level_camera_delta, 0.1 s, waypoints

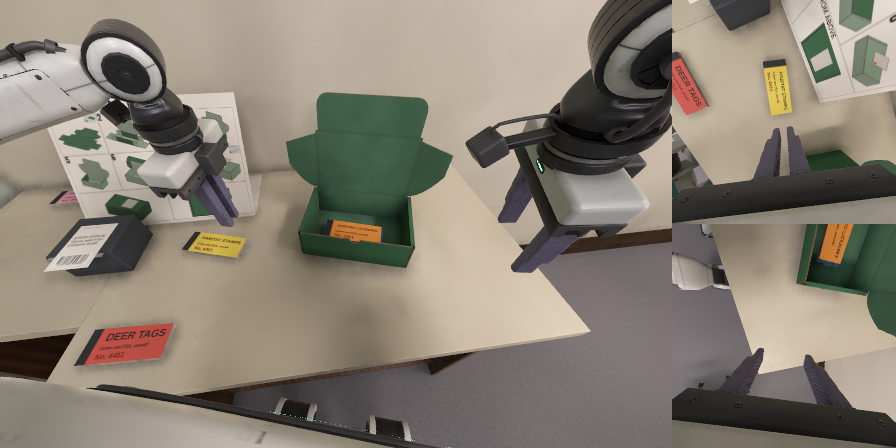R 272 266 210, 28 95 13, 15 -17 97, 74. L -213 317 309, 1 99 10, 15 -10 98, 12. Base. Camera 447, 0 74 67, 100 0 0

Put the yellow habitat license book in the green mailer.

R500500500500499500500 L421536521489501501569 B500500500
